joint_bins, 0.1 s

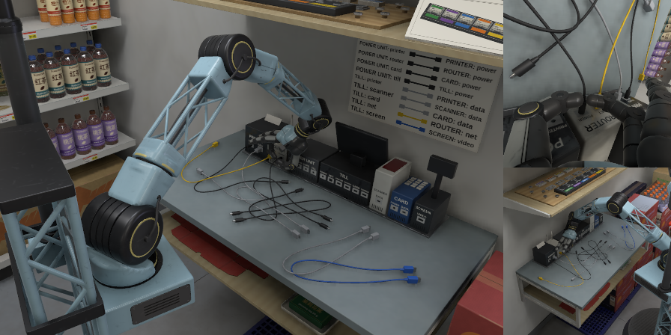R joints -28 50 -16 81 52 66 -125, 747 386 53, -22 53 -82, -32 76 57, 4, tips 0 -18 158, 30 107 170, 0 9 159, -30 106 170. Torso joints 456. Base. Camera -126 -818 851, 47 73 -49, 85 -53 2

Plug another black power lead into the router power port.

126 127 127 129 126 127 129 53 128 128 128 128 131 125 128 128 128 128 130 127 128 128 128 128
